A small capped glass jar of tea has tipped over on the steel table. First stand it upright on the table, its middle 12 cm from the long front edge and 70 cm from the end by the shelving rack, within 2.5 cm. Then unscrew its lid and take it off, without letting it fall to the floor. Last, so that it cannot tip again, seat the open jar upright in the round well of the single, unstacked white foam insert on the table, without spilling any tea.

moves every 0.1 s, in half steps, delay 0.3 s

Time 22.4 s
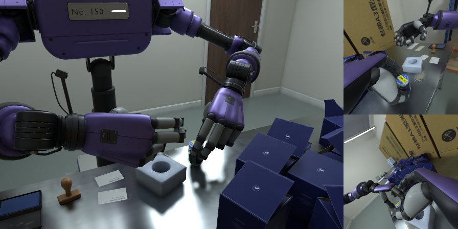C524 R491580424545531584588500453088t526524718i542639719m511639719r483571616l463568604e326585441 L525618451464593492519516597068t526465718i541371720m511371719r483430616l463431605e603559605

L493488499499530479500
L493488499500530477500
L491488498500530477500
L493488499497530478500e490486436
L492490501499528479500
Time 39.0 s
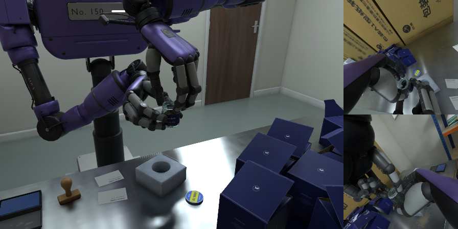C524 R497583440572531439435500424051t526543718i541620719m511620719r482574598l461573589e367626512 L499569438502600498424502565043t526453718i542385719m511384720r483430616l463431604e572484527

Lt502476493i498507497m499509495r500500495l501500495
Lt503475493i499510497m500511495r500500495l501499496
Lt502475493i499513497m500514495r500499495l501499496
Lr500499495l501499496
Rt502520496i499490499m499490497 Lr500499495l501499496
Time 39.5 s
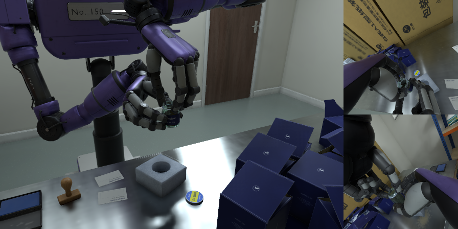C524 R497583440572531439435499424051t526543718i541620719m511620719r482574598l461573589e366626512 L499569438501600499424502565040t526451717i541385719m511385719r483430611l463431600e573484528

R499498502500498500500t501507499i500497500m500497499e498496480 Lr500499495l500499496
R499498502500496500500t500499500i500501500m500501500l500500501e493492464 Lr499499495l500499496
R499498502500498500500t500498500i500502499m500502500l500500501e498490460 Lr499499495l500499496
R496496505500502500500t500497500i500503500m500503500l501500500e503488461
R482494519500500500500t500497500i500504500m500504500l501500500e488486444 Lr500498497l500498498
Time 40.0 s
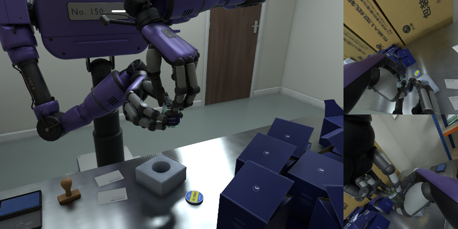C524 R497583440573531439436500423052t526542718i542621720m511620719r482574598l461573589e365625510 L499569438501600499424502565039t526451717i542386719m511385719r483428603l463429593e573484528

R461494530500494500500t500491500i500510500m500510500r500500505l501497506e459492445 L497498500
R434492532502488501500i500508500r500498506l500499506e430506463 L488506483500508500500r499497499
R417488524502484501500t500495500r500496512l501498505e407512472 L480512461500518500500
R410482501500480500500r500497509l503496506e386508461 L472524442501528498500
R407480475500480500500r500501506l502496506e371498447 L468534431500534500500
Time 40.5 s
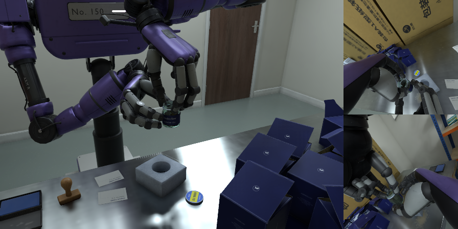C524 R489582445575531441438500421072t526532718i542631719m511631720r482574603l461571594e358624500 L498570437501600498425502566039t526451717i542386719m511385719r482426598l461426589e572485527

R406478461500480500500r500500504l501498505e365494457 L471552439499536502500
R408476458497480500500t500501500r500500503l501500503 L479568458495534503500
R410476459497482500500r500499503l501501502 L491574483493528505500e525560510
R411476458496486499500l500501502e371480490 L498570496491522505500e529556518
R423480465497488500500e388478506 L500556503492516504500
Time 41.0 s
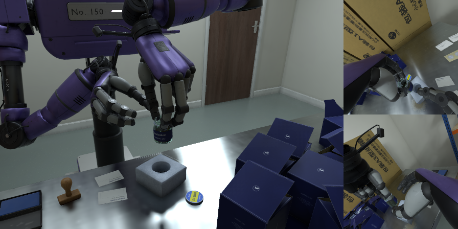C524 R466577440585532458455501410075t526531718i542632719m511632720r483571614l463567602e324624490 L491582422502600504448498586039t526451717i542386719m511385719r482425598l461426589e569492523

R440482476497492498500e410470495 L499536504492512504500
R464492487 L499518504
hold
L500496503499500502500
hold
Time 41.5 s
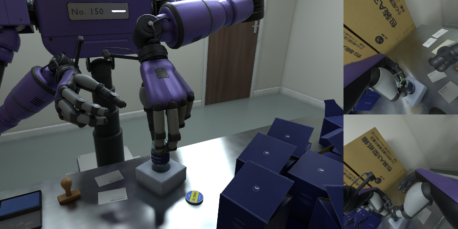C524 R449573432590531470468501405074t526532718i542632719m511633720r483571616l462568604e295618487 L491596421501600500462500592039t526451717i542386719m511385719r482425598l461426589e574499526

hold
hold
hold
hold
R500500503
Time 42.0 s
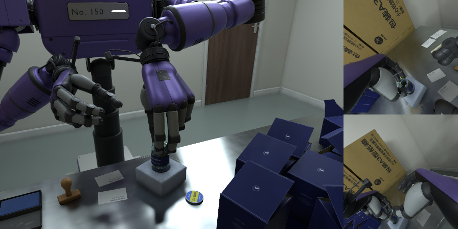C524 R449573432589531467465500406074t526532718i542632719m511633720r483571616l462568604e296619488 L491596421500600500462500592039t526451717i542386719m511385719r482425598l461426589e575500526

hold
hold
hold
hold
L499502502
L499508502501500498500
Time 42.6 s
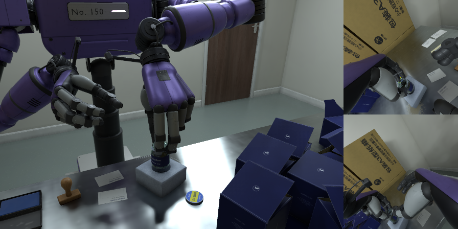C524 R449573432589531467465500406074t526532718i542632719m511633720r483571616l462568604e297619488 L491596421500600500462500592039t526451717i542386719m511385719r482425598l461426589e575500526

L498510503
L498508503
L500508503
L500508503
L499508502
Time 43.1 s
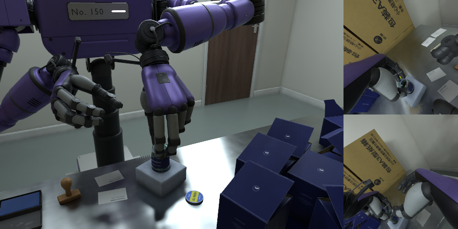C524 R449573432589531467465500406074t526532718i542632719m511633720r483571616l462568604e297619488 L491598421501600501462500592039t526451717i542386719m511385719r482425598l461426589e574501526

L498508503
L498508503
L499508502
L499508502
L498508503
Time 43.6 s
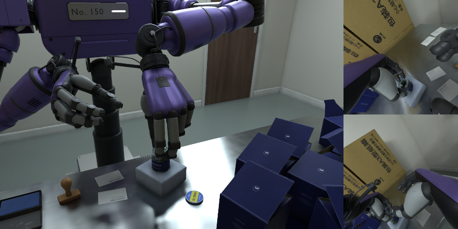C524 R449573432589531467465500406074t526532718i542632719m511633720r483571616l462568604e297619488 L491602421501600500462500592039t526451717i542386719m511385719r482425598l461426589e574503526

L498508503
L499508502
L499508502
L499508502
L500508503
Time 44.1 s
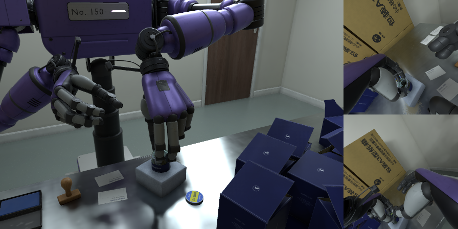C524 R449573432589531467465500406074t526532718i542632719m511633720r483571616l462568604e297619488 L491604421501600500462500592039t526451717i542386719m511385719r482425598l461426589e574505525

L500508503e494510495
Re500494490 L499508502
L499506502
L499512504i497513496m499514496r500499499
L500508503
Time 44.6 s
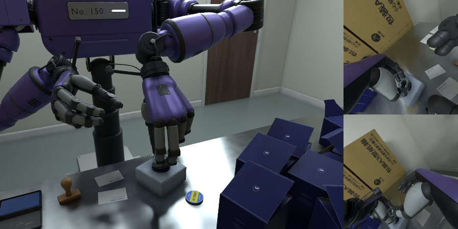C524 R449572432589531467465500406074t526532718i542632719m511633720r483571616l462568604e296618488 L491607420501600500462500592039t526451717i542386719m511385719r482425598l461426589e574506525

hold
L498502503
hold
hold
hold
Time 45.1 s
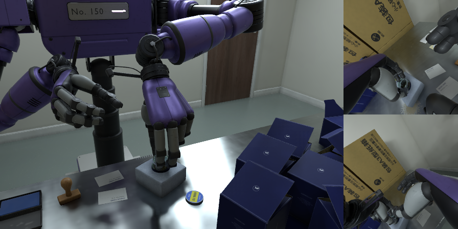C524 R449573432589531467465500406074t526532718i542632719m511633720r483571616l462568604e296618488 L491609421501600500462500592039t526451717i541386719m511386720r482424598l461426589e574507525

L500500503500498500500t501481496i499510498m500510497
L500500503500496500500t500494499i500503499m500503499l501500500
L498500503500498500500t500501500i500499500m500499500l500500501
L498500503500502500500t500502500i500498500m500498500l500500501
Lt500503500i499497500m500497500l501500500
L499498502500498500500t500504500i500496500m500496500l501500500
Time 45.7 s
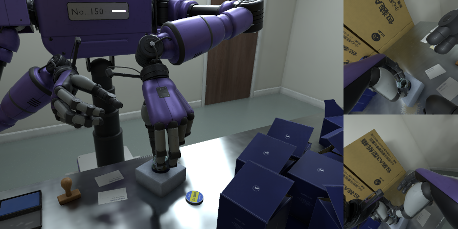C524 R449573432589531467465500406074t526532718i542632719m511633720r483571616l462568604e296618488 L491609421501600500460500592042t526453718i542385719m511385720r482424598l461426589e573507525

L499482502500498500500t500511500i500488500m500488500r500504505l501503506e495496496
Re503498492 L499462502500502500500t500512500i500487500m500487500r500502505l500502506e498484499
R499498504 L500436503i500491500r500503511l501502505e500470503
Re506500489 L498424509r500501507l503504506
L497412520r500501504l502503506
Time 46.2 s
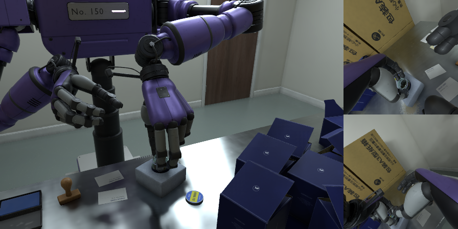C524 R449573432589531467465500406074t526532718i542632719m511633720r483571616l462568604e296618488 L491605421501600500461500592066t526464718i541372719m511372720r482427602l461429594e574505525

L498420542r500500504l501502505e512466514
L499426556e515460522
Re505496491 L498436567r500500504l501499503
L498454564r500501503
L498460547
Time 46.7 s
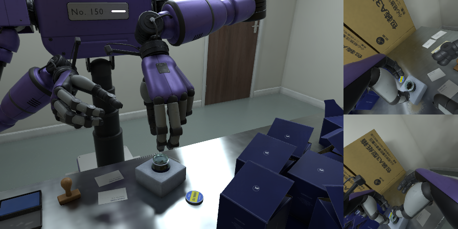C524 R449573432589531467465500406074t526532718i542632719m511633720r483571616l462568604e297619487 L491585428500600498461502592073t526468718i541369719m511368720r483429612l463433602e578493530

L499484530
hold
hold
hold
hold
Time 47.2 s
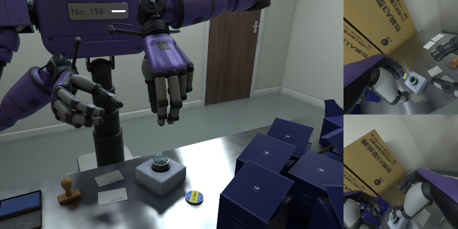C524 R449573432589531467465500406074t526532718i542632719m511633720r483571616l462568604e296619488 L491578438501600499461501592073t526468718i541369719m511368720r483430615l463432604e581488535

hold
hold
hold
hold
hold
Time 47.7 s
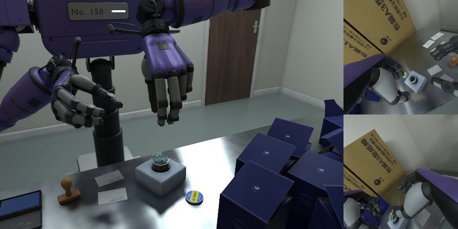C524 R449573432589531467465500406074t526532718i542632719m511633720r483571616l462568604e296619488 L491578438501600500461500592073t526468718i541369719m511368720r483430615l463432604e580488535

hold
hold
hold
hold
hold
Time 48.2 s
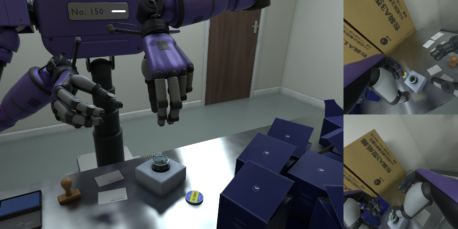C524 R449573432589531467465500406074t526532718i542632719m511633720r483571616l462568604e296619488 L491578438501600500461500592073t526468718i541369719m511368720r483430615l463432604e580488535

done
